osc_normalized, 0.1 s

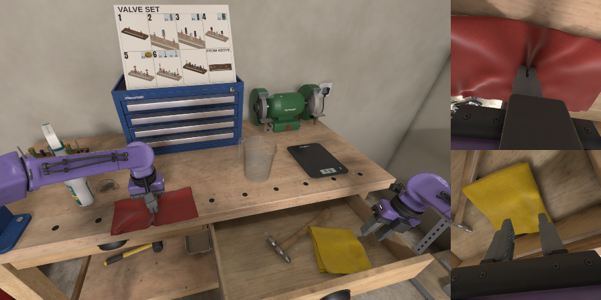R 601 -372 846, 1 25 -97, -3 -97 -25, 38. L 539 324 894, 0 0 -100, 42 -91 0, 2. Base. Head 10 35. Camera 136 15 1436, 81 14 -57, 18 -98 0

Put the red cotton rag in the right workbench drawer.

[0.000, 0.000, 0.000, 0.000, 0.000, 0.000, 0.19, 0.000, 0.001, 0.026, 0.000, 0.000, 0.000, 1.00, 0.000, 0.000, 0.000, 0.000, 0.000]
